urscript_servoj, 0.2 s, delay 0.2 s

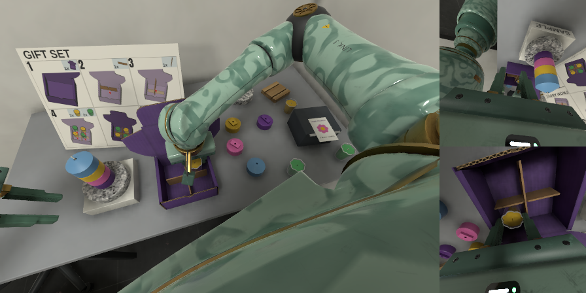R joints 92 29 -109 125 95 -95 144, 365 -101 57, 14 -4 -99, 28 96 0, 41. L joints 64 64 -56 125 133 -97 -21, 357 192 174, -14 -49 -86, 96 -28 1, 30. Torso joints 346. Base. Camera 122 -37 518, 45 -28 -85, -53 -85 0
servoj([1.6019, 0.5131, -1.8946, 2.1751, 1.6532, -1.6513, 2.5177]) # right
rq_move(161) # right
servoj([1.1093, 1.1195, -0.9733, 2.1831, 2.3299, -1.6983, -0.3615]) # left
rq_move(185) # left
set_torso([0.346])
set_base([0.000, 0.000, 0.0000])

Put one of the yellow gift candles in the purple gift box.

servoj([1.6034, 0.5155, -1.8945, 2.1771, 1.6549, -1.6516, 2.5169]) # right
rq_move(126) # right
set_base([0.000, 0.000, -0.0001])
